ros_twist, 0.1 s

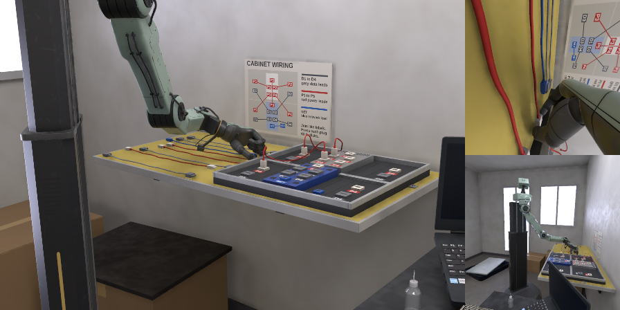R 511 478 14, 56 -60 -57, 74 68 0, 15, tips 19 32 149, 20 81 150, 8 52 89, -13 48 80. Base. Camera 111 -1481 531, 15 96 -24, 99 -16 -2

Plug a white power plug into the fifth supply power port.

twist: {linear: {x: -0.001, y: 0.004, z: 0.000}, angular: {x: 0.00, y: 0.00, z: 0.00}}
gripper: {position: 0.011}
thumb: {thumb_x: -0.003, thumb_y: 0.026, thumb_z: 0.000}
index: {index_x: -0.001, index_y: -0.019, index_z: 0.000}
middle: {middle_x: 0.000, middle_y: 0.000, middle_z: 0.000}
ring: {ring_x: 0.000, ring_y: 0.000, ring_z: 0.000}
cmd_vel: {linear: {x: 0.000, y: 0.000}, angular: {z: 0.00}}
